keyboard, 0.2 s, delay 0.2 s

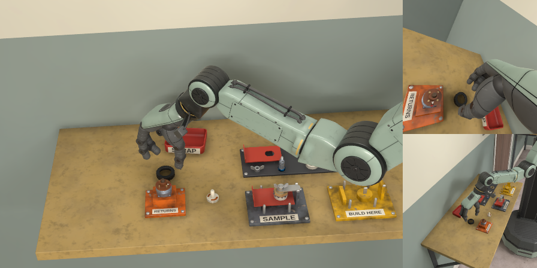R -133 1031 1182, 0 100 0, -85 0 53, 59, tips 19 14 150, 29 99 152, 7 85 146, -13 48 79. Camera 1094, -3 63 77, 100 4 0

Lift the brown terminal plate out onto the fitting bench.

> z22 thumb 0 -1 0 index -1 2 -1 middle 0 1 -1
